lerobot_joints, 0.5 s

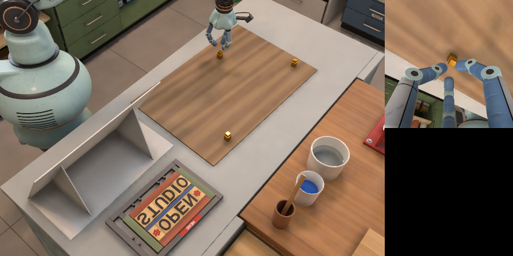R joints 89 56 63 8 61 128, -13 -650 72, -1 1 -100, -75 66 1, 20, tips 0 -12 147, 19 11 146, -18 11 146. Torso joints 279. Base. Camera -1198 -384 1116, 61 -8 -79, -13 -99 1
{"j1.pos": 89.3, "j2.pos": 56.3, "j3.pos": 63.1, "j4.pos": 8.2, "j5.pos": 61.3, "j6.pos": 128.2, "grip.pos": 14, "thumb_x.pos": 0.0, "thumb_y.pos": -11.7, "thumb_z.pos": 146.7, "index_x.pos": 18.6, "index_y.pos": 10.6, "index_z.pos": 146.4, "middle_x.pos": -18.0, "middle_y.pos": 10.7, "middle_z.pos": 146.4, "t1.pos": 279.4, "forward.pos": 0.0, "left.pos": 0.0, "turn_left.pos": 0.0}

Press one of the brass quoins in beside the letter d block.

{"j1.pos": 89.0, "j2.pos": 58.4, "j3.pos": 64.2, "j4.pos": 8.7, "j5.pos": 57.5, "j6.pos": 127.6, "grip.pos": 15, "thumb_x.pos": 0.0, "thumb_y.pos": -11.7, "thumb_z.pos": 146.8, "index_x.pos": 18.6, "index_y.pos": 10.8, "index_z.pos": 146.3, "middle_x.pos": -18.1, "middle_y.pos": 10.8, "middle_z.pos": 146.4, "t1.pos": 279.4, "forward.pos": -0.1, "left.pos": 0.1, "turn_left.pos": 0.0}
